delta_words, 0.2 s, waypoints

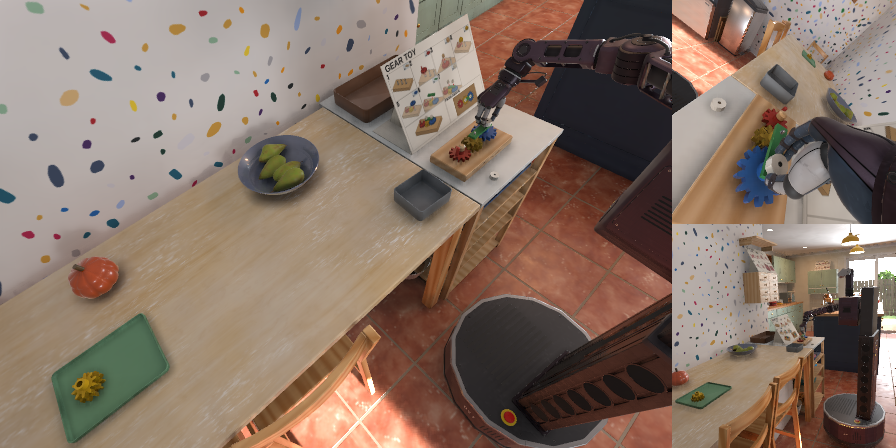R 405 711 884, -1 100 0, -87 -1 -49, 25, tips 15 20 104, 20 57 105, 5 58 105, -9 36 47, -18 35 43. Base. Camera 809, -9 81 59, 99 11 0

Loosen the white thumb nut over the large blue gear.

R right 0 tipaway 0 open 5t499498500i500503500m500502500r500500501l500500500 B500500500
